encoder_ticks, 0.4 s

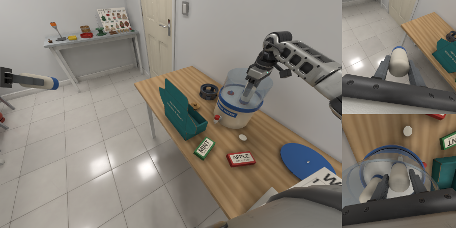R joints 59 63 -47 67 -109 99 158, 470 -508 221, 0 0 -100, -34 94 0, 47. L joints 58 61 -39 100 -102 64 -1, 567 287 364, 66 -37 -65, -50 -87 0, 41. Torso joints 484. Base. Camera 117 -23 577, 66 -20 -73, -29 -96 0
2722,2761,1516,2816,813,3170,3848,47,2706,2746,1604,3183,893,2781,2040,41,484,0,0,2048

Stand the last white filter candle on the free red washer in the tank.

2737,2773,1484,2821,834,3154,3281,47,2705,2747,1604,3184,893,2780,2040,31,484,0,0,2048
